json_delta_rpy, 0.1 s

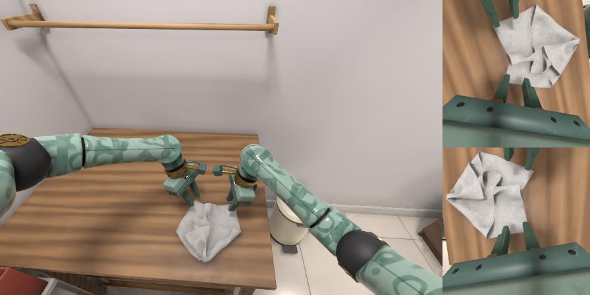R 484 -34 86, -5 28 -96, 99 15 -1, 28. L 500 94 90, -16 -28 -94, -88 48 0, 28. Base. Head 0 43. Camera 153 0 649, 73 0 -68, 0 -100 0

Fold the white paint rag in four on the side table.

{"right": {"position": {"x": 1.2, "y": -0.8, "z": -7.3}, "rotation": {"roll": -0.8, "pitch": 0.0, "yaw": 0.0}}, "left": {"position": {"x": 0.2, "y": 0.0, "z": -6.9}, "rotation": {"roll": 0.7, "pitch": -0.8, "yaw": 0.0}}}
